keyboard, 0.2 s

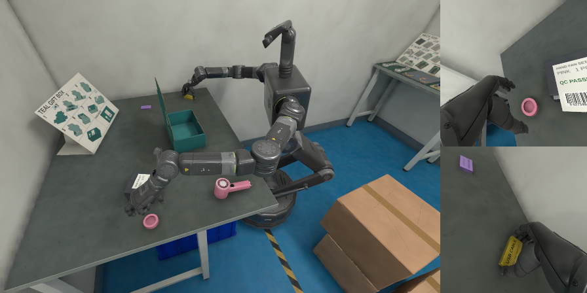R -216 752 1343, 0 100 0, -87 0 50, 70, tips 15 5 125, 21 89 125, 4 90 125, -12 90 122, -27 87 109. L -249 661 386, 0 100 0, 91 0 41, 88, tips 15 5 125, 24 -98 126, 6 -98 125, -10 -40 66, -21 -39 60. Base. Camera 1569, 1 68 73, 100 -2 0

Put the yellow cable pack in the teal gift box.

R> r5 x14 L> x1
